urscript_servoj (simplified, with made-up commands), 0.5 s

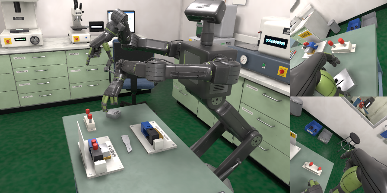R joints 99 17 -62 82 -120 103 -125, 561 -55 308, 0 0 -100, 100 0 0, 72, tips 15 -12 123, 15 105 124, 6 43 75, -10 40 66, -21 39 60. L joints 92 -11 -102 69 65 -99 121, 513 -83 56, 0 0 -100, -75 -67 -1, 80, tips 15 1 124, 24 -94 125, 7 -94 125, -10 -40 66, -21 -39 59. Torso joints 337. Base. Camera 729 1055 611, -31 -86 -40, -94 33 2
right: servoj([1.7217, 0.2904, -1.0752, 1.4272, -2.1020, 1.8043, -2.1890])
right: rq_move(65)
right: set_thumb([0.015, -0.012, 0.123])
right: set_index([0.015, 0.105, 0.124])
right: set_middle([0.006, 0.043, 0.075])
right: set_ring([-0.010, 0.040, 0.066])
right: set_little([-0.021, 0.039, 0.060])
left: servoj([1.6113, -0.1968, -1.7743, 1.1968, 1.1282, -1.7321, 2.1130])
left: rq_move(41)
left: set_thumb([0.015, 0.001, 0.124])
left: set_index([0.024, -0.094, 0.125])
left: set_middle([0.007, -0.094, 0.125])
left: set_ring([-0.010, -0.040, 0.066])
left: set_little([-0.021, -0.039, 0.059])
set_torso([0.337])
set_base([0.000, 0.000, 0.0000])

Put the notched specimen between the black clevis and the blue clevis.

right: servoj([1.7240, 0.2882, -1.0723, 1.4229, -2.1024, 1.8068, -2.1921])
right: rq_move(120)
right: set_thumb([0.015, 0.000, 0.125])
right: set_index([0.015, 0.087, 0.125])
right: set_middle([0.006, 0.044, 0.075])
left: servoj([1.5419, -0.1975, -1.7395, 1.1839, 1.0502, -1.7550, 2.1099])
left: rq_move(71)
left: set_thumb([0.015, -0.004, 0.124])
left: set_index([0.024, -0.088, 0.125])
left: set_middle([0.007, -0.089, 0.125])
set_torso([0.335])
set_base([0.000, 0.000, 0.0001])
